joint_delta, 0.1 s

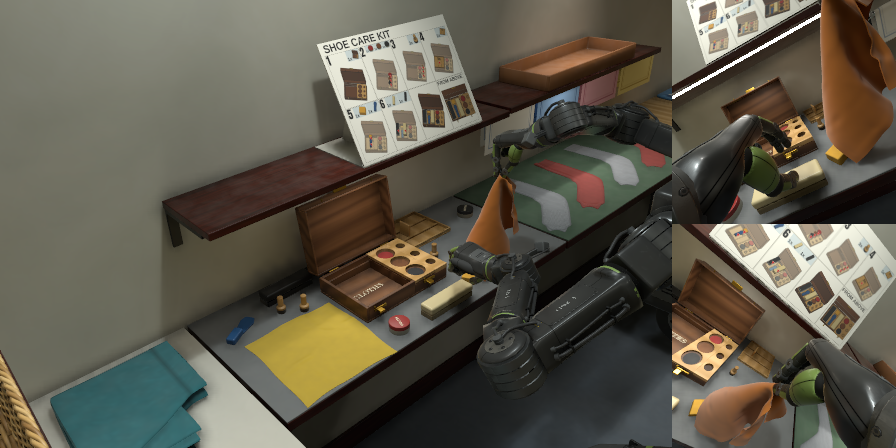R joints 94 11 -72 104 45 -104 79, 500 37 289, 26 0 -97, 97 2 26, 0, tips 15 37 126, 23 49 125, 7 47 125, -10 43 56, -22 42 51. L joints 29 68 -53 136 -3 -53 87, 459 204 99, 49 -23 -84, -86 -2 -50, 35, tips 15 -20 124, 24 -71 126, 6 -71 126, -10 -40 66, -21 -39 60. Torso joints 376. Base. Camera -309 1176 913, 69 -54 -48, -64 -77 -6

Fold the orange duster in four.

Rt501522492i497491497m498492496r500500500l500500500 L466498527510480514580495t500496500i500501500m500501500r500500500l501500500 B500500500
